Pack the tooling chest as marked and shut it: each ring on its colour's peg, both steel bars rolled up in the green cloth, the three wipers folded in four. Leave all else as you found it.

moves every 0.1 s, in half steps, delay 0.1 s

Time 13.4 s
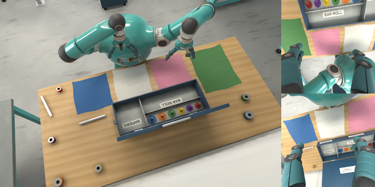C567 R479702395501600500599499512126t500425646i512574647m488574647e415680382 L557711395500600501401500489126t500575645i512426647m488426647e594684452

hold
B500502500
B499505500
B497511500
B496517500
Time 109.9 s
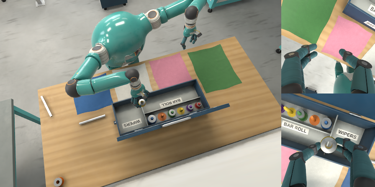C567 R507752345521594474423500436035t500474645i512526646m488526646e420705345 L581742441512598487424501435058t500538645i512463647m488463647e600713512

R589508518500482500500
R586508515499482498500
R587512512501484497500
R586516508501484497500
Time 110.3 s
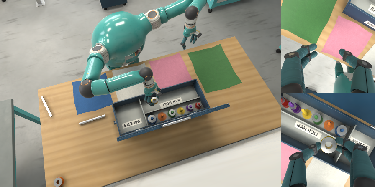C567 R529754349525594477433500426035t500474645i512526646m488526646e442704344 L581742441512598487424501435058t500538645i512463647m488463647e600714512

R589518504499484498500
R587520501500484500500
R588522499500484500500
R583522498499484498500e569514514
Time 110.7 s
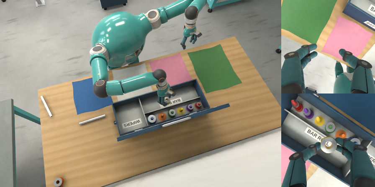C567 R548759350527594481442500418035t500474645i512526646m488526646e459707346 L581742441512598487424501435058t500538645i512463647m488463647e600714512

R567516499499486498500e556508516
R548512500499490498500
R525506498
hold
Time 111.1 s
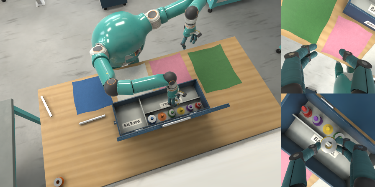C567 R559762350529594483449500414035t500474645i512526646m488526646e467709348 L581742441512598487424501435058t500538645i512463647m488463647e600714512

R500498500
hold
R502500499
R515510490
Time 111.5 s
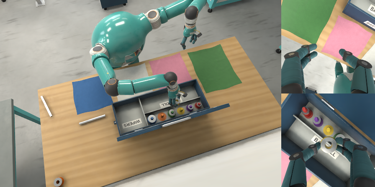C567 R559762350529594483449500414035t500474645i512526646m488526646e468709348 L581742441512598487424501435058t500538645i512463647m488463647e600714512

R531522482
R539528479
R538530477
R535532480
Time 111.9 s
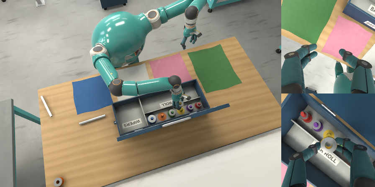C567 R567768346529594483449500414035t500474645i512526646m488526646e475714350 L581742441512598487424501435058t500538645i512463647m488463647e600714512

R528534484
R515524490
R503508498
R500506500
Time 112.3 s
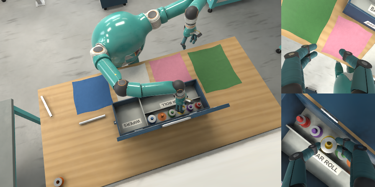C567 R571773344529594483449500414035t500474645i512526646m488526646e479717351 L581742441512598487424501435058t500538645i512463647m488463647e600714512

R500512500
R500516500
R498516501
R498516501
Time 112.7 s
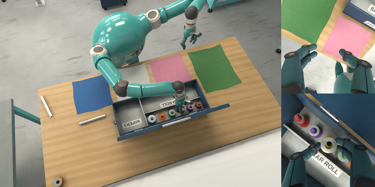C567 R571775343529594482448500414035t500474645i512526646m488526646e479719351 L581742441512598487424501435058t500538645i512463647m488463647e600714512

R501518502
R501518502
R501516502
R501516502
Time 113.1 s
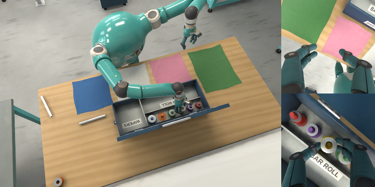C567 R570779343529594482448500414035t500474645i512526646m488526646e479720350 L581742441512598487424501435058t500538645i512463647m488463647e600714512

R501516502
R501516502
R501516502
hold
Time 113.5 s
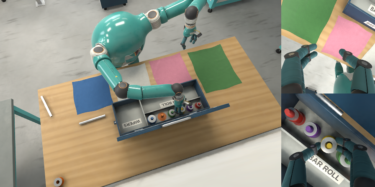C567 R570783343529594482448500414035t500474645i512526646m488526646e479722350 L581742441512598487424501435058t500538645i512463647m488463647e600714512

hold
R499500503
hold
hold
